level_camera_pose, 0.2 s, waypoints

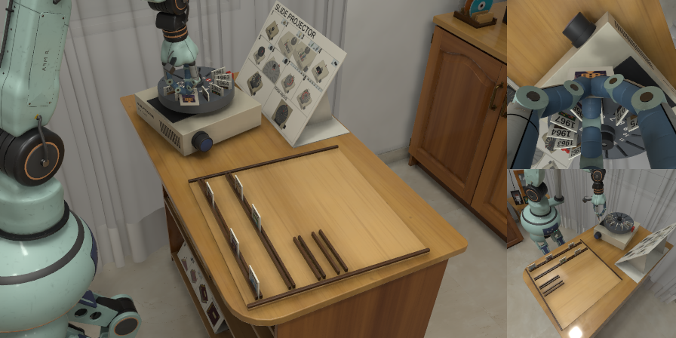R -172 710 1256, 9 99 6, -78 3 62, 0, tips 0 -7 146, 6 3 146, -9 5 147. Base. Camera 918, 0 61 79, 100 0 0
R457678564509599506422503562000t500500500i500500500m500500500 B500500500

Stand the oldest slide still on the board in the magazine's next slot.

R451675576509599508416503554000t500511495i487493491m515491491
